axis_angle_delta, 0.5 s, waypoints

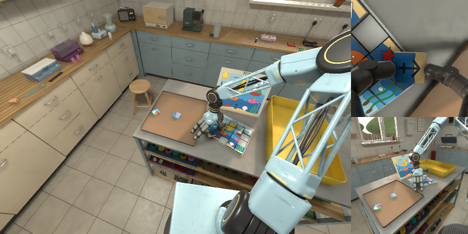R 548 52 57, -22 -8 -97, -33 94 0, 41, tips 0 -33 158, 30 119 162, 0 32 160, -30 117 164. Base. Camera 15 214 844, 62 8 -78, 14 -99 0

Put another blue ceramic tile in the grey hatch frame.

position: -1.6 -8.0 -0.9; rotation: -0.04 -0.02 1.00 37.0; gripper: 2.6; thumb: 0.0 0.1 -0.1; index: 0.0 0.2 -0.2; middle: 0.0 -0.3 -0.1; ring: 0.0 0.0 0.0
base: 0.0 0.0 0.0
